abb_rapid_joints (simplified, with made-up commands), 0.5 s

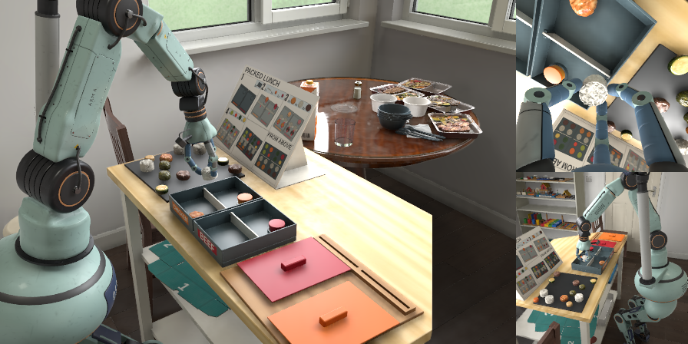R joints -46 14 117 -24 43 -50, 308 276 105, 13 -8 -99, -38 92 -12, 35, tips 0 -41 147, 17 8 149, -15 8 148. Torso joints 205. Base. Camera 196 -1033 752, 18 88 -45, 98 -20 0
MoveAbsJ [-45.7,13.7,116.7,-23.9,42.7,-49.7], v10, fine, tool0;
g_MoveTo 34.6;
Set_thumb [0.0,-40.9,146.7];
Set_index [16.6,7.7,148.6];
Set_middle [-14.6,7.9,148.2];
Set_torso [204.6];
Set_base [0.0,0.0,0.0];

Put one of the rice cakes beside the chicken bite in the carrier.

MoveAbsJ [-39.2,6.7,132.9,-38.5,32.8,-49.6], v200, fine, tool0;
g_MoveTo 19.9;
Set_thumb [0.0,-36.8,145.9];
Set_index [15.5,4.7,147.8];
Set_middle [-13.9,5.5,147.6];
Set_base [-0.1,0.0,0.0];
